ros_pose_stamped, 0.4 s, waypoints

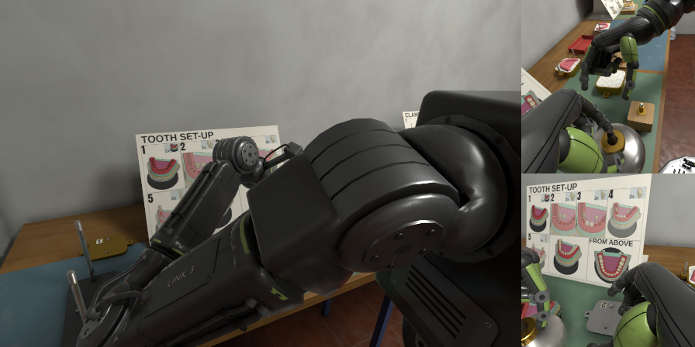R 402 54 135, -9 70 -71, 97 22 10, 44, tips 15 6 125, 15 87 126, 6 44 75, -10 40 66, -22 39 59. L 339 139 143, -30 -34 -89, -75 66 1, 15, tips 16 -27 124, 16 -68 125, 6 -45 63, -10 -43 56, -22 -42 50. Base. Camera -128 350 482, 89 -22 -41, -23 -97 4
right_pose: {position: {x: 0.4023, y: 0.0542, z: 0.1353}, orientation: {x: -0.563, y: -0.734, z: -0.271, w: 0.267}}
right_gripper: {position: 0.0442}
right_thumb: {thumb_x: 0.0148, thumb_y: 0.0061, thumb_z: 0.1246}
right_index: {index_x: 0.0147, index_y: 0.0868, index_z: 0.1257}
right_middle: {middle_x: 0.0060, middle_y: 0.0439, middle_z: 0.0746}
right_ring: {ring_x: -0.0101, ring_y: 0.0399, ring_z: 0.0656}
right_little: {little_x: -0.0217, little_y: 0.0392, little_z: 0.0592}
left_pose: {position: {x: 0.3387, y: 0.1386, z: 0.1428}, orientation: {x: 0.402, y: -0.885, z: 0.093, w: 0.213}}
left_gripper: {position: 0.0145}
left_thumb: {thumb_x: 0.0160, thumb_y: -0.0268, thumb_z: 0.1241}
left_index: {index_x: 0.0159, index_y: -0.0681, index_z: 0.1253}
left_middle: {middle_x: 0.0063, middle_y: -0.0446, middle_z: 0.0629}
left_ring: {ring_x: -0.0100, ring_y: -0.0432, ring_z: 0.0556}
left_little: {little_x: -0.0220, little_y: -0.0420, little_z: 0.0505}
base: {forward: 0.0000, left: 0.0000, turn_left: 0.000}

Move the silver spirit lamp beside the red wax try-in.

right_pose: {position: {x: 0.4021, y: 0.0542, z: 0.1354}, orientation: {x: -0.563, y: -0.734, z: -0.271, w: 0.267}}
right_gripper: {position: 0.0440}
right_thumb: {thumb_x: 0.0145, thumb_y: 0.0066, thumb_z: 0.1248}
right_index: {index_x: 0.0147, index_y: 0.0869, index_z: 0.1257}
right_middle: {middle_x: 0.0060, middle_y: 0.0439, middle_z: 0.0747}
right_ring: {ring_x: -0.0094, ring_y: 0.0400, ring_z: 0.0658}
right_little: {little_x: -0.0214, little_y: 0.0392, little_z: 0.0591}
left_pose: {position: {x: 0.3317, y: 0.1197, z: 0.0638}, orientation: {x: 0.332, y: -0.914, z: 0.076, w: 0.222}}
left_gripper: {position: 0.0003}
left_thumb: {thumb_x: 0.0187, thumb_y: -0.0470, thumb_z: 0.1180}
left_index: {index_x: 0.0182, index_y: -0.0485, index_z: 0.1192}
left_middle: {middle_x: 0.0063, middle_y: -0.0447, middle_z: 0.0629}
left_ring: {ring_x: -0.0101, ring_y: -0.0435, ring_z: 0.0555}
left_little: {little_x: -0.0216, little_y: -0.0420, little_z: 0.0504}
base: {forward: 0.0000, left: -0.0001, turn_left: 0.000}
